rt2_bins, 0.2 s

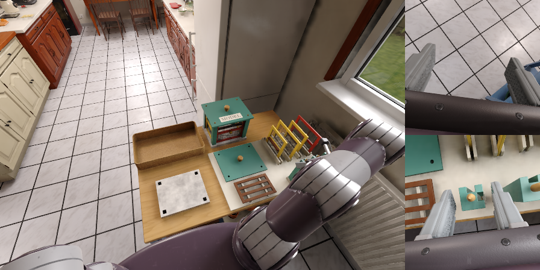R 302 -606 961, 54 1 -84, 2 -100 0, 49. L 132 436 1032, 47 49 -73, 72 -69 0, 94. Base. Camera 15 -25 1676, 63 -19 -75, -29 -96 0

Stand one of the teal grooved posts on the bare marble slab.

0 137 128 115 128 128 128 122 128 128 128 128 128 128 0 128 128 128
